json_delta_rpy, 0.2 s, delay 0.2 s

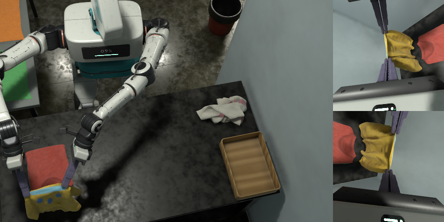R 724 -336 269, 69 11 -72, 71 11 70, 3. L 704 -195 268, 65 -47 -59, -71 -10 -70, 2. Base. Camera 1182 7 1882, -41 12 -90, 13 99 7

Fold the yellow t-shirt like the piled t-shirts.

{"right": {"position": {"x": 0.2, "y": -0.4, "z": -13.7}, "rotation": {"roll": 0.4, "pitch": -1.1, "yaw": 0.0}, "grip": 0.00}, "left": {"position": {"x": -0.5, "y": 0.6, "z": -13.5}, "rotation": {"roll": 0.1, "pitch": -0.6, "yaw": 0.0}, "grip": 0.00}}
